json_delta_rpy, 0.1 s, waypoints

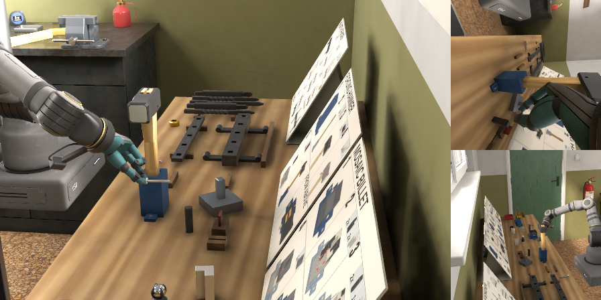R 401 -246 900, 60 -3 -80, 4 100 -1, 1, tips 15 29 105, 15 48 106, 5 38 53. Camera 727 -1342 1396, -14 92 -36, 99 14 -2

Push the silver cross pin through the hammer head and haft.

{"arm": {"position": {"x": -25.5, "y": 14.8, "z": 16.8}, "rotation": {"roll": 0.4, "pitch": 0.2, "yaw": 0.5}, "grip": 0.00, "thumb": {"thumb_x": 2.6, "thumb_y": 14.9, "thumb_z": -5.1}, "index": {"index_x": 0.9, "index_y": -14.4, "index_z": -6.0}, "middle": {"middle_x": 0.0, "middle_y": 0.0, "middle_z": -0.1}}}
